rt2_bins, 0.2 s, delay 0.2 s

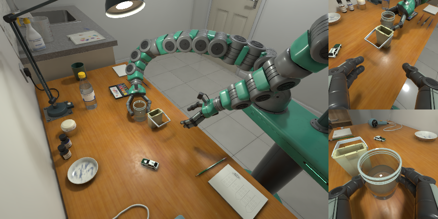R 685 -423 798, 15 85 -50, 99 -17 0, 65, tips 0 -45 146, 12 36 146, -12 38 147. L 500 -253 867, 55 -46 -69, -64 -77 0, 85, tips 0 52 146, 12 -51 147, -12 -51 147. Camera 825 223 1415, -29 -68 -67, -93 36 4

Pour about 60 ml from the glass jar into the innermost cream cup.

0 128 128 139 128 128 128 163 128 146 123 128 115 125 128 116 125 129 122 123 128 128 128 82 128 128 128 128 128 128 128 128 128
